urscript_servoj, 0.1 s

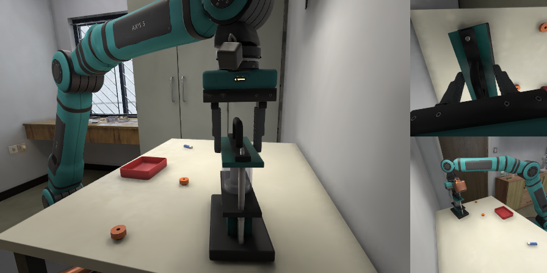R joints 15 26 61 0 93 -124, 883 -221 998, 0 0 -100, -95 -32 0, 56. Camera 961 -565 1090, -36 91 -22, 93 36 -2
servoj([0.2634, 0.4545, 1.0657, 0.0009, 1.6149, -2.1647])
rq_move(126)

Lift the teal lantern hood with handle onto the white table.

servoj([0.2636, 0.4557, 1.0586, 0.0013, 1.6218, -2.1647])
rq_move(144)
